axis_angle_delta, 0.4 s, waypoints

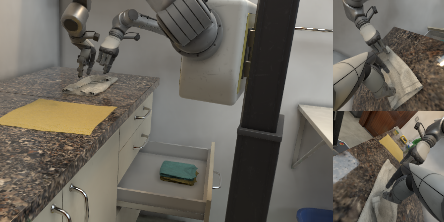R 573 -266 480, 20 3 -98, -14 99 0, 4, tips 16 36 134, 17 65 135, 7 47 80, -10 43 71. L 573 -101 492, 14 2 -99, -14 99 0, 30, tips 13 -19 134, 17 -82 136, 7 -47 80, -11 -43 71. Base. Camera -152 1000 742, 31 -91 -28, -93 -35 8

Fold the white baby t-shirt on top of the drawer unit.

right position: 10.5 -7.1 0.7; rotation: -1.00 0.01 0.08 0.1; gripper: 0.4; thumb: 0.0 0.0 0.0; index: 0.0 0.0 0.0; middle: 0.0 0.0 0.1; ring: 0.0 0.0 0.0
left position: 0.2 -0.8 -0.1; rotation: -0.38 -0.93 -0.01 0.9; gripper: 3.0; thumb: 0.0 0.0 0.0; index: 0.0 0.0 0.0; middle: 0.0 0.0 0.0; ring: 0.0 0.0 -0.1
base: 0.0 0.0 0.0
